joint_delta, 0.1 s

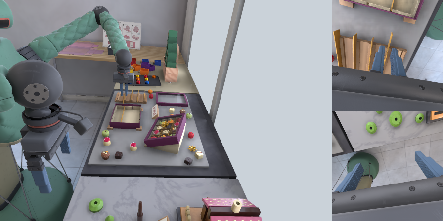R joints 10 110 5 116 114 -94 26, 544 -564 1052, 0 0 -100, 0 -100 0, 110. L joints 126 44 -122 124 -72 72 -20, 617 156 897, 0 -1 -100, -100 0 0, 14. Torso joints 476. Base. Camera 745 -923 1428, 10 86 -50, 99 -6 9

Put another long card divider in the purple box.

R499500500499499500499500 L507550481510483515466500 B500500500
